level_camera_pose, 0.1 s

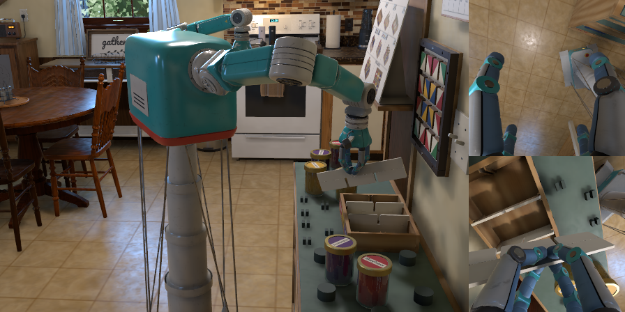R 314 509 1355, 0 100 6, -31 -6 95, 5, tips 0 -8 122, 8 0 122, 0 10 122, -10 0 122. L 25 368 2133, 0 100 0, 83 0 -55, 126, tips 0 73 123, 73 0 123, 0 -73 123, -73 0 123. Base. Camera 687, -1 32 95, 100 2 0
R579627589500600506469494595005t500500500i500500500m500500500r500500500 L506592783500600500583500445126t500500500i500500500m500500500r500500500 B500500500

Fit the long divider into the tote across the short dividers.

R586630587501599515513485598000t500515491i478500485m500478484r521500485
